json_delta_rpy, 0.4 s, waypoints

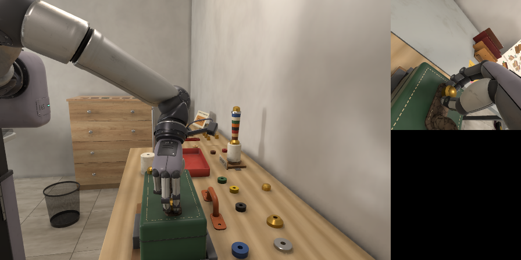R 484 -377 941, 0 0 -100, -23 -97 0, 16, tips 13 24 105, 21 52 106, 6 53 105, -8 35 47. Base. Camera 454 -783 1168, 17 96 -21, 99 -17 2

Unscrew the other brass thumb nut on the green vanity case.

{"arm": {"position": {"x": -0.2, "y": 0.7, "z": 1.1}, "rotation": {"roll": 0.1, "pitch": -0.5, "yaw": 60.8}, "grip": 0.01, "thumb": {"thumb_x": 2.6, "thumb_y": 22.4, "thumb_z": -8.1}, "index": {"index_x": -2.1, "index_y": -11.3, "index_z": -3.9}, "middle": {"middle_x": -0.5, "middle_y": -9.3, "middle_z": -3.9}, "ring": {"ring_x": 0.0, "ring_y": 0.0, "ring_z": -0.1}}, "base": {"forward": 0.1, "left": 0.1, "turn_left": 0.0}}
